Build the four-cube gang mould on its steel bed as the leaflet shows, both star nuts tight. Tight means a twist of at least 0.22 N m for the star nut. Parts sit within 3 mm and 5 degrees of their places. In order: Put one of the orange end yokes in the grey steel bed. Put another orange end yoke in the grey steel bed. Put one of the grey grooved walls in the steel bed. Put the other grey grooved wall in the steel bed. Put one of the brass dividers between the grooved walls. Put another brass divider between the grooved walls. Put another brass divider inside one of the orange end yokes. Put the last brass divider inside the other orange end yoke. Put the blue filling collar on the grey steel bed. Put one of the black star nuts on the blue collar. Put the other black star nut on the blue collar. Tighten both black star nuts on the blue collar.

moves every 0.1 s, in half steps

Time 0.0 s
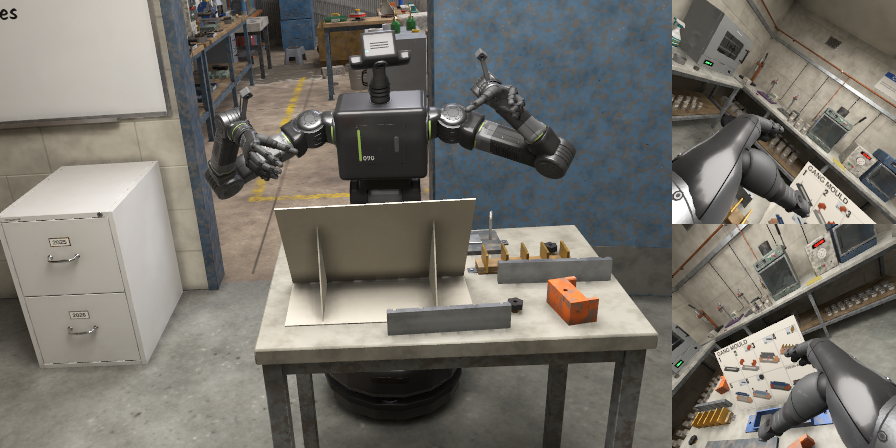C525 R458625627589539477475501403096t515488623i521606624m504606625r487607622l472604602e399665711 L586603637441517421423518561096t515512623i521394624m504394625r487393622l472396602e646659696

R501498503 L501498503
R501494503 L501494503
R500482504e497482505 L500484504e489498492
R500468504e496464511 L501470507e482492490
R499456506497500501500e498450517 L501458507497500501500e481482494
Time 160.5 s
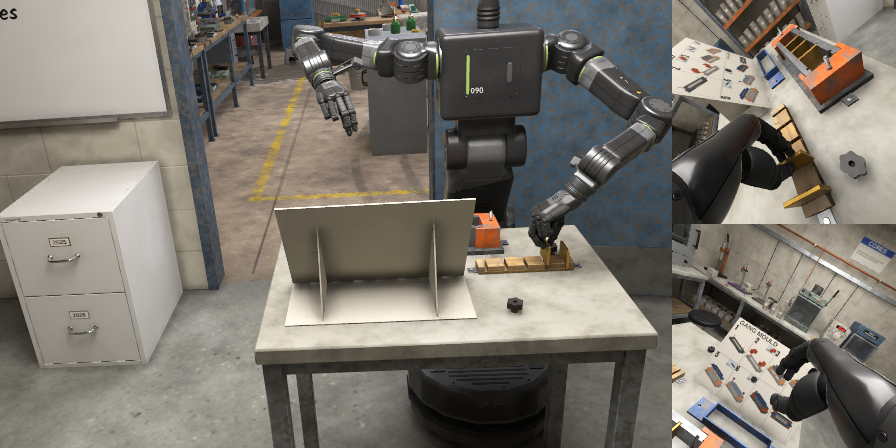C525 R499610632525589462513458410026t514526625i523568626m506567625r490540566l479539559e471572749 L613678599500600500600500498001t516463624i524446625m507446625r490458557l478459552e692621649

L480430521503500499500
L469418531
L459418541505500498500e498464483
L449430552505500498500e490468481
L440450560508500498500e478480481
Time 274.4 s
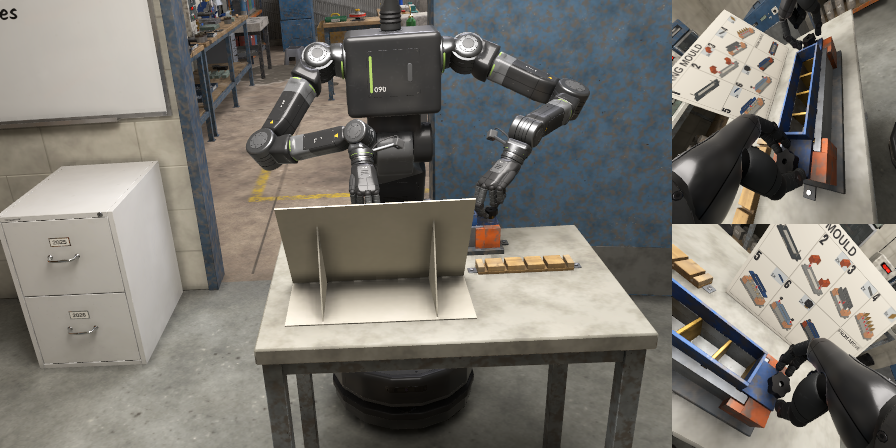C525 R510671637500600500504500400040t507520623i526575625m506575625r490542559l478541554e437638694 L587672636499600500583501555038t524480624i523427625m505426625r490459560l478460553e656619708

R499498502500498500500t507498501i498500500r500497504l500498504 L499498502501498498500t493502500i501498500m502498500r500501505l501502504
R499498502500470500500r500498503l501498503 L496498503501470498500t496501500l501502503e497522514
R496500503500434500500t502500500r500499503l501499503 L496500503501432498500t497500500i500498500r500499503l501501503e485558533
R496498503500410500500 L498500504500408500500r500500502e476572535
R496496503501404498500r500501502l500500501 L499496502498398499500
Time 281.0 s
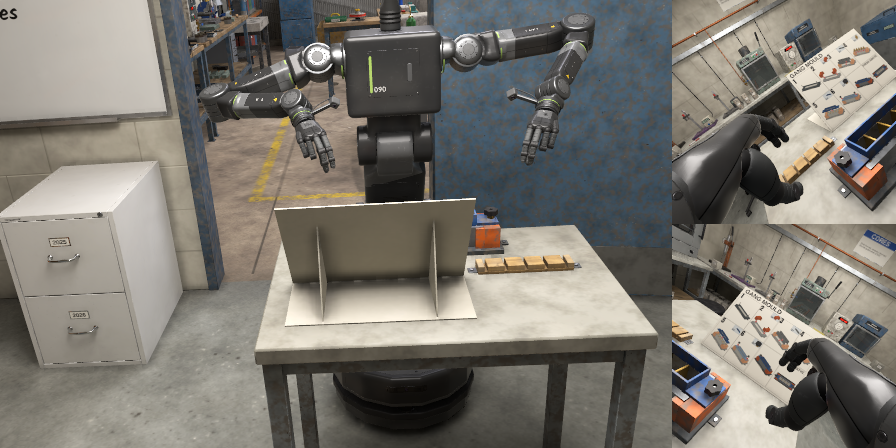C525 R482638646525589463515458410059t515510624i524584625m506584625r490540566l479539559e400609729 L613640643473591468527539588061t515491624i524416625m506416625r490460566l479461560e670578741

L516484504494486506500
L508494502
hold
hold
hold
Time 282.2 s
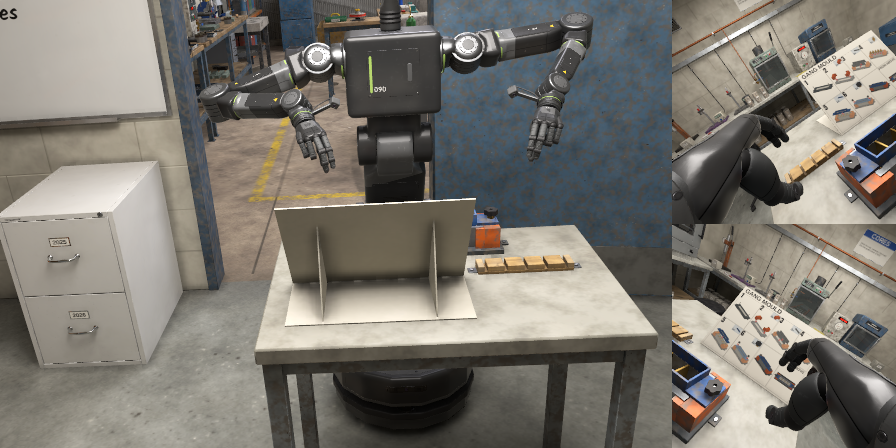C525 R482638645525589463515458410059t515510624i524584625m506584625r490540566l479539559e400609729 L615638643473589465520541589061t515491624i524416625m506416625r490460566l479461560e670578744

hold
hold
hold
hold
hold
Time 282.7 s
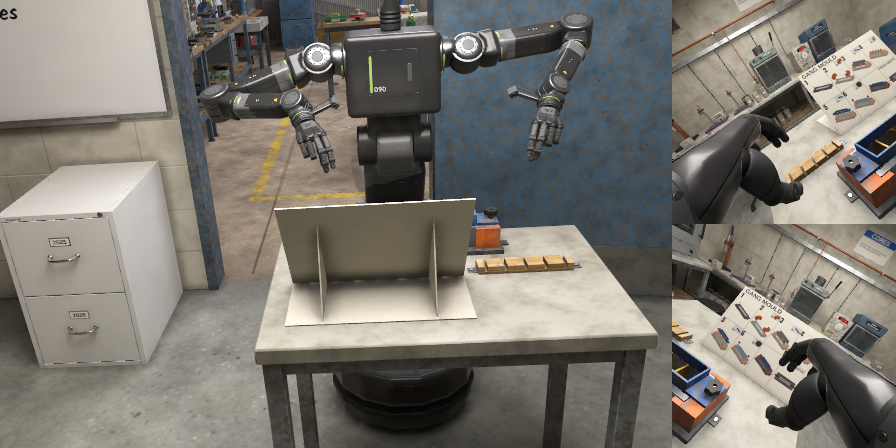C525 R483638645525589463515458410059t515510624i524584625m506584625r490540566l479539559e400610728 L615638643473589465520541589061t515491624i524416625m506416625r490460566l479461560e670578744

done
